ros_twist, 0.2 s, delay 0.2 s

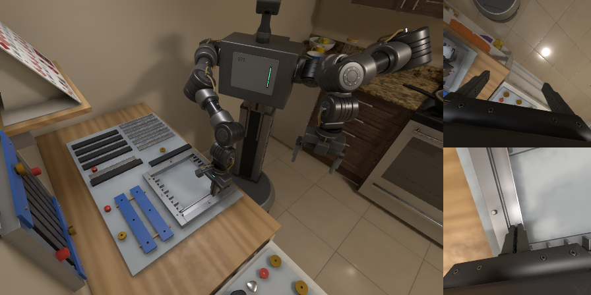R 605 34 884, 16 -8 -98, -42 -91 1, 4. L 517 345 1119, 0 0 -100, 0 100 0, 110. Base. Camera 1106 262 1621, -69 -28 -66, -41 91 4

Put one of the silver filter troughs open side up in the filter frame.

right_twist: {linear: {x: -0.003, y: -0.001, z: 0.023}, angular: {x: 0.00, y: 0.00, z: 0.00}}
right_gripper: {position: 0.000}
left_twist: {linear: {x: 0.000, y: 0.000, z: 0.000}, angular: {x: 0.00, y: 0.00, z: 0.00}}
left_gripper: {position: 0.110}
cmd_vel: {linear: {x: 0.000, y: 0.000}, angular: {z: 0.00}}
